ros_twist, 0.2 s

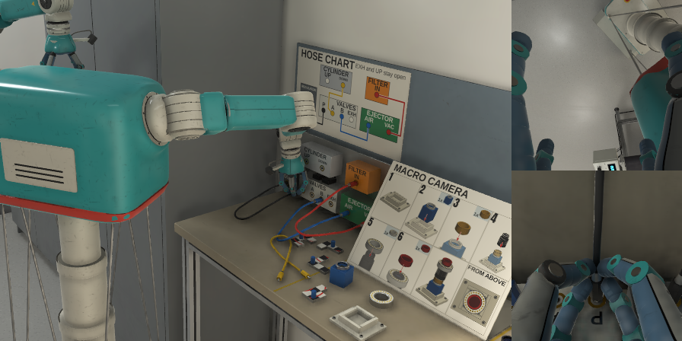R 552 -414 63, 13 -9 -99, 98 19 11, 11, tips 0 -10 124, 10 0 123, 0 14 123, -14 0 123. L 238 179 428, 0 -1 -100, 0 -100 1, 126, tips 0 73 123, 73 0 123, 0 -73 123, -73 0 123. Camera -1181 -843 835, 88 28 -37, 32 -95 3

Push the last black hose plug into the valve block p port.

right_twist: {linear: {x: 0.021, y: -0.015, z: 0.000}, angular: {x: -0.06, y: -0.09, z: 0.00}}
right_gripper: {position: 0.000}
right_thumb: {thumb_x: 0.000, thumb_y: 0.012, thumb_z: -0.007}
right_index: {index_x: -0.012, index_y: 0.000, index_z: -0.012}
right_middle: {middle_x: 0.000, middle_y: -0.013, middle_z: -0.008}
right_ring: {ring_x: 0.015, ring_y: 0.000, ring_z: -0.012}
left_twist: {linear: {x: -0.002, y: 0.000, z: 0.000}, angular: {x: 0.00, y: 0.00, z: 0.00}}
left_gripper: {position: 0.126}
left_thumb: {thumb_x: 0.000, thumb_y: 0.000, thumb_z: 0.000}
left_index: {index_x: 0.000, index_y: 0.000, index_z: 0.000}
left_middle: {middle_x: 0.000, middle_y: 0.000, middle_z: 0.000}
left_ring: {ring_x: 0.000, ring_y: 0.000, ring_z: 0.000}
